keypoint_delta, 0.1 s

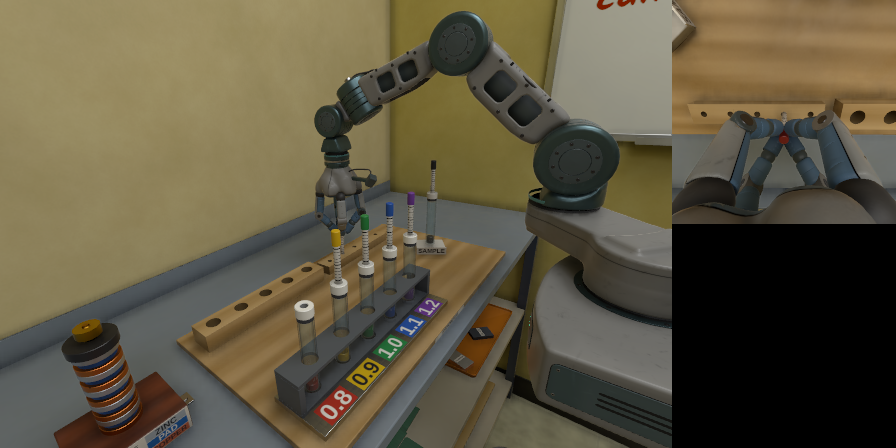R -6 320 791, 0 100 0, -100 0 -8, 8, tips 0 -14 155, 14 0 154, 0 13 154, -13 0 154. Base. Camera 424, -2 36 93, 100 6 0

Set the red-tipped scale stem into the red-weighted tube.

R500490500492501499508501501t500508496i487500493m500487493r514500493 B500500500
